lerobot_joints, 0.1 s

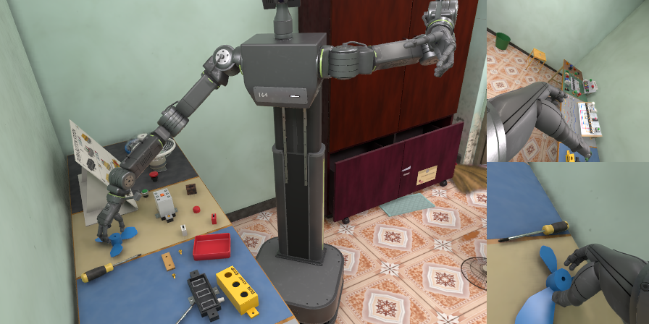R joints 32 40 -28 46 46 -36 7, 581 -487 40, 0 0 -100, 96 -27 0, 49, tips 13 9 104, 20 70 105, 5 70 105, -8 33 56, -18 33 50. L joints 94 124 -57 126 -71 52 -78, 356 436 615, 73 -65 -22, -57 -75 34, 81, tips 13 10 103, 18 -89 104, 3 -89 105, -11 -90 102, -24 -88 86. Torso joints 854. Base. Camera 1375 393 891, -79 -36 -49, -36 93 -9
{"right_j1.pos": 32.0, "right_j2.pos": 40.3, "right_j3.pos": -28.2, "right_j4.pos": 46.1, "right_j5.pos": 46.2, "right_j6.pos": -35.7, "right_j7.pos": 6.9, "right_grip.pos": 61, "right_thumb_x.pos": 12.9, "right_thumb_y.pos": 8.8, "right_thumb_z.pos": 104.2, "right_index_x.pos": 19.6, "right_index_y.pos": 70.3, "right_index_z.pos": 105.4, "right_middle_x.pos": 5.2, "right_middle_y.pos": 70.1, "right_middle_z.pos": 104.9, "right_ring_x.pos": -8.1, "right_ring_y.pos": 33.4, "right_ring_z.pos": 55.9, "right_little_x.pos": -17.7, "right_little_y.pos": 32.6, "right_little_z.pos": 49.7, "left_j1.pos": 93.5, "left_j2.pos": 124.1, "left_j3.pos": -56.7, "left_j4.pos": 125.6, "left_j5.pos": -71.5, "left_j6.pos": 52.3, "left_j7.pos": -78.4, "left_grip.pos": 100, "left_thumb_x.pos": 12.6, "left_thumb_y.pos": 10.3, "left_thumb_z.pos": 103.3, "left_index_x.pos": 17.8, "left_index_y.pos": -89.0, "left_index_z.pos": 104.3, "left_middle_x.pos": 3.3, "left_middle_y.pos": -89.5, "left_middle_z.pos": 105.3, "left_ring_x.pos": -10.6, "left_ring_y.pos": -90.1, "left_ring_z.pos": 102.1, "left_little_x.pos": -23.6, "left_little_y.pos": -87.9, "left_little_z.pos": 85.7, "t1.pos": 854.3, "forward.pos": 0.0, "left.pos": 0.0, "turn_left.pos": 0.0}

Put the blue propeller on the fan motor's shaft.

{"right_j1.pos": 32.7, "right_j2.pos": 39.0, "right_j3.pos": -28.4, "right_j4.pos": 42.9, "right_j5.pos": 47.0, "right_j6.pos": -33.8, "right_j7.pos": 4.9, "right_grip.pos": 61, "right_thumb_x.pos": 13.0, "right_thumb_y.pos": 9.0, "right_thumb_z.pos": 104.2, "right_index_x.pos": 19.7, "right_index_y.pos": 69.5, "right_index_z.pos": 105.4, "right_middle_x.pos": 5.2, "right_middle_y.pos": 70.2, "right_middle_z.pos": 104.9, "right_ring_x.pos": -8.1, "right_ring_y.pos": 33.5, "right_ring_z.pos": 56.0, "right_little_x.pos": -17.5, "right_little_y.pos": 32.6, "right_little_z.pos": 49.7, "left_j1.pos": 93.6, "left_j2.pos": 124.1, "left_j3.pos": -56.7, "left_j4.pos": 125.6, "left_j5.pos": -71.4, "left_j6.pos": 52.3, "left_j7.pos": -78.5, "left_grip.pos": 100, "left_thumb_x.pos": 12.6, "left_thumb_y.pos": 10.3, "left_thumb_z.pos": 103.3, "left_index_x.pos": 17.8, "left_index_y.pos": -89.0, "left_index_z.pos": 104.3, "left_middle_x.pos": 3.3, "left_middle_y.pos": -89.5, "left_middle_z.pos": 105.3, "left_ring_x.pos": -10.6, "left_ring_y.pos": -90.1, "left_ring_z.pos": 102.1, "left_little_x.pos": -23.6, "left_little_y.pos": -87.9, "left_little_z.pos": 85.7, "t1.pos": 854.3, "forward.pos": 0.0, "left.pos": -0.1, "turn_left.pos": 0.0}
